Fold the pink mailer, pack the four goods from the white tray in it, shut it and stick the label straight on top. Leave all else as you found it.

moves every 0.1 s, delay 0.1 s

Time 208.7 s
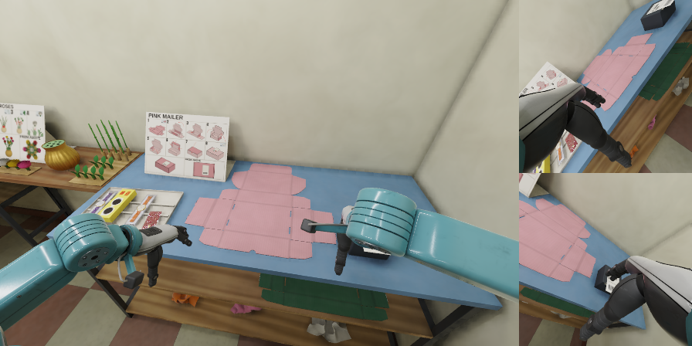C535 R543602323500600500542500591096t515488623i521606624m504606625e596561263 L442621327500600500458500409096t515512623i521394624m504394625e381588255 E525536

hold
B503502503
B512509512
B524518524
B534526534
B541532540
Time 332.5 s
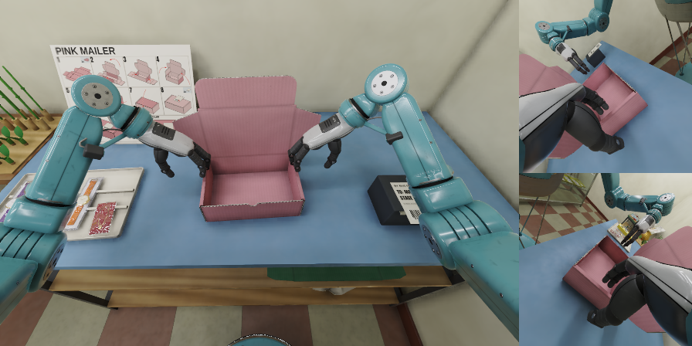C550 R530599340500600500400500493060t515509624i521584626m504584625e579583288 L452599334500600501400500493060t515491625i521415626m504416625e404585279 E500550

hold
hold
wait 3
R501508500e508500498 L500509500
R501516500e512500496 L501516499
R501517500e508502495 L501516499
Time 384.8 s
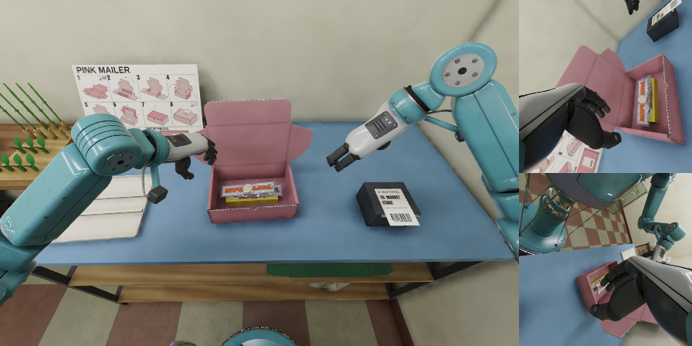C550 R546587333500594535410514460039t515520625i521574626m504574626e602575281 L459596336496597525431515429043t515482624i521425625m504424626e394587271 E500550

L476483492504517503500
L476482493504517502500
L477483493504516502500
L485490496503510502500
hold
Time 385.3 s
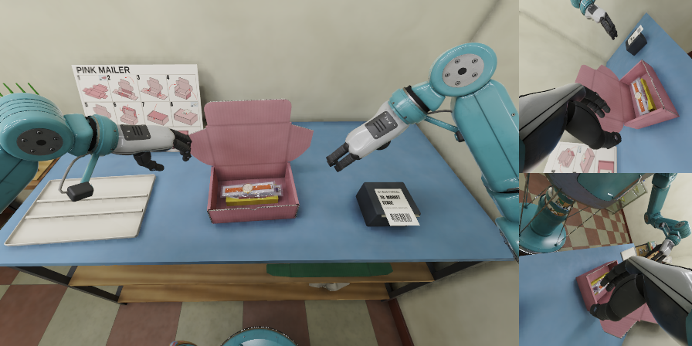C550 R547587333500594535409514460039t515520625i521574626m504574626e602575281 L447587333500594534412516455043t515482624i521425625m504424626e379576263 E500550

hold
L501500500
B500500501
B501496510
B503491523
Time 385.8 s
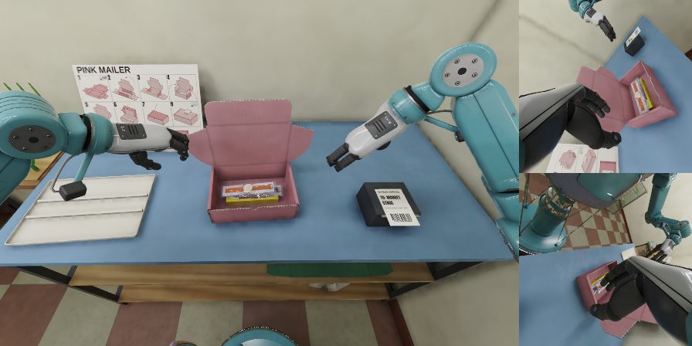C550 R547587333500594535409514460039t515520625i521574626m504574626e602575281 L447587333500594534412516456043t515482624i521425625m504424626e378575263 E500550

B504488529
B503491522
hold
hold
hold
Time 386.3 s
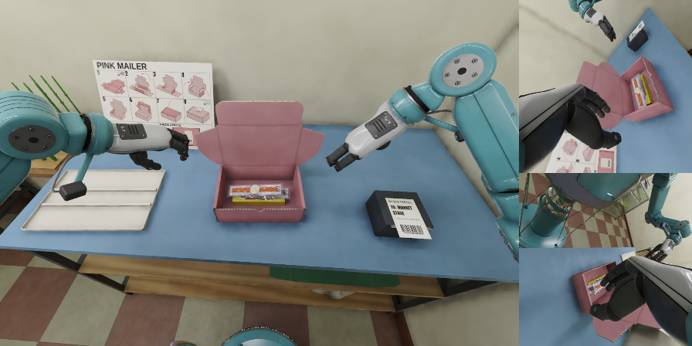C550 R546587333500594535409514460039t515520625i521574626m504574626e602575282 L447587333500594534412516456043t515482624i521425625m504424626e378575262 E500550

hold
hold
hold
R500502508499498499500e499493505 L499502507499507502500t500499500i500501501m500501500
R501505517499495499500e498487510 L499504514499515505500
R501506522498494498500 L499505517499518506500i500501500
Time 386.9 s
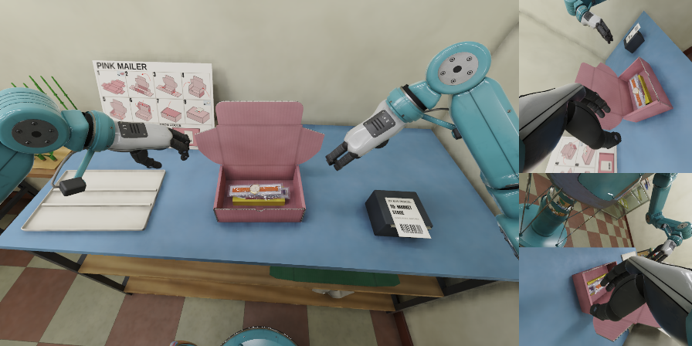C549 R547587335500594534410515458039t515520625i521574626m504574626e601574283 L446587335500594534409514462042t515482624i521425626m504425626e378575264 E500550

R501505521498495498500 L499504516499517505500t500499500m500501500
R501504520499495498500 L499504516499517505500
R502505520499495498500 L499504516499517506500
R501506520499495498500 L499504517499518506500
R500506520499494498500e488487513 L499504517499518506500
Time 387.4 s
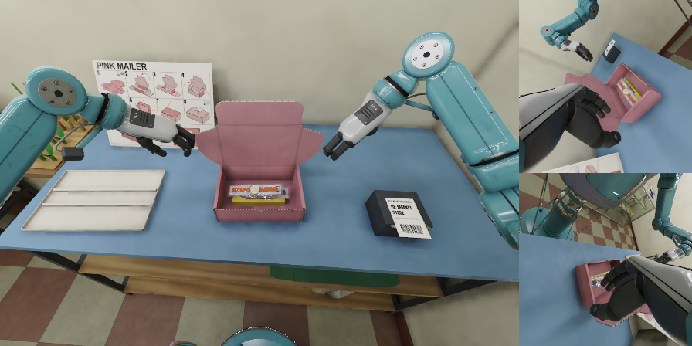C550 R547590346499595531416516449039t515520625i521574626m504574626e596569290 L446590343501595532400503494040t515481624i521426625m504426626e385573275 E500550

R501505520499495498500e490482514 L499504516499517506500
R502504521499495498500 L499504516499517506500
R500504519499495498500 L499504516499517505500
R498504517499496498500 L499504517499517505500
R497504517499496499500 L499505516499517506500
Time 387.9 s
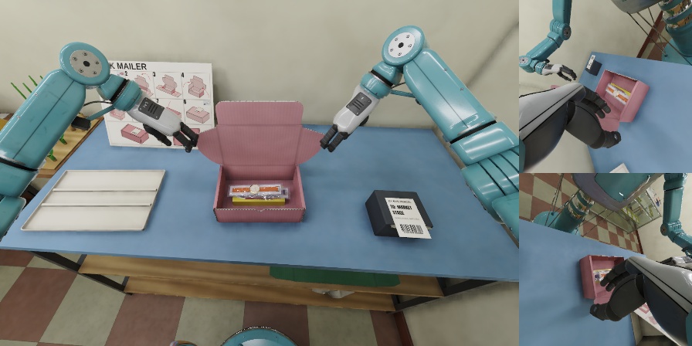C550 R547593357500596528422517440039t515520625i521574626m504574626e588561297 L445592352502596529404494526040t515481624i521426625m504426626e394568286 E500550

R497504517499496499500 L500504516499517506500
R493504513499497498500 L500504517499517506500
R489502509500497498500 L500504517499517506500
R485501505 L502504515500516506500
R481500502 L509503513500514505500
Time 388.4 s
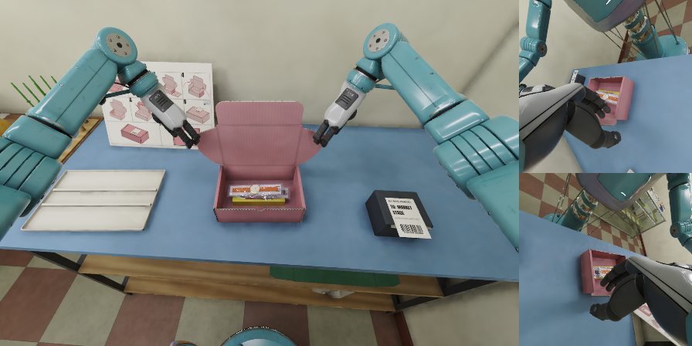C550 R544595364500597526426518435039t515520625i521574626m504574626e576555303 L445594361501597526418486556040t515481624i521426625m504426626e408559298 E500550

R479500500 L526502508500509503500
R481500500 L540500503
R488500500 L530500500500500501500
hold
R499500500 L501500500
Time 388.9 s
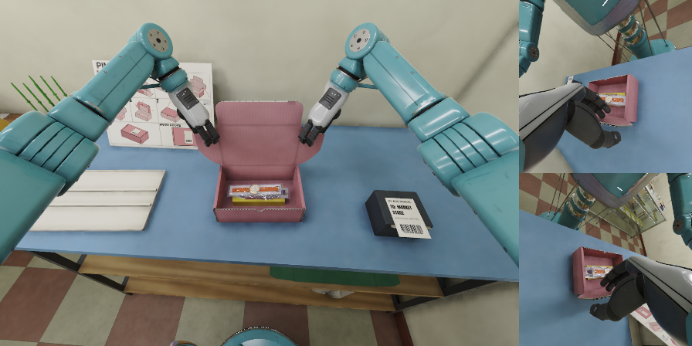C550 R535595364500596526426518435039t515520625i521574626m504574626e570555304 L458595363500597526426483565040t515481624i521426625m504426626e423554304 E500550

hold
Rt500504500i500496500m500496500 Lt500497500i500503500m500503500
Rt500506500i500494500m500494500 Lt500495500i500505500m500506500
Rt500506500i500494500m500494500 Lt500495500
Rt500505500i500494500m500494500 Lt500495500i500505500m500506500
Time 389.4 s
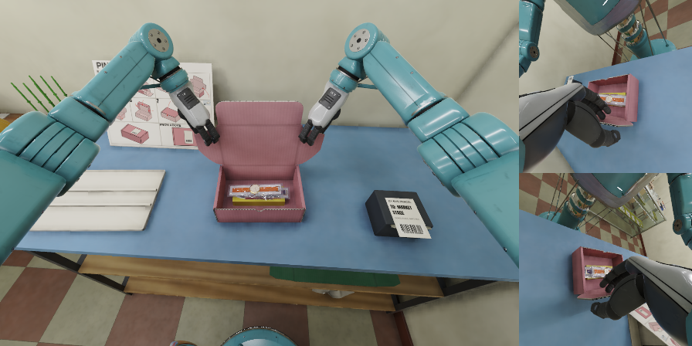C550 R535595364500596526426518435031t515524625i521570626m504570626e570555304 L458595363500597526425483564033t515478624i521429625m504430626e423554304 E500550

Rt500505500i500494500m500494500 Lt500496500i500505500m500506500
Rt500505500i500494500m500494500 Lt500496500i500505500m500506500
Rt500500499i500494500m500499500 Lt500495500i500505500m500506500
Ri500494500m500500499 Lt500500499i500505500m500501499
Rt500499500i500493500 Lt500501500i500505500m500500499
